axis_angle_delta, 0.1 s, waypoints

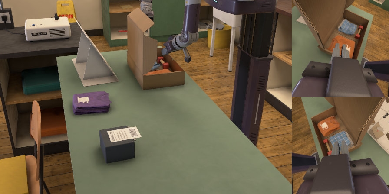R 464 -203 201, 23 77 -59, 96 -29 -1, 10. L 448 180 199, 27 -76 -59, -94 -34 1, 10. Base. Camera 910 1769 815, -20 -86 -47, -97 23 -1

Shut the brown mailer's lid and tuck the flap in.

right position: 0.0 -0.4 0.2; rotation: -0.24 0.14 -0.96 2.9; gripper: 0.2
left position: 0.1 0.4 0.4; rotation: 0.27 0.13 0.95 3.0; gripper: 0.7
base: 0.0 0.0 0.0
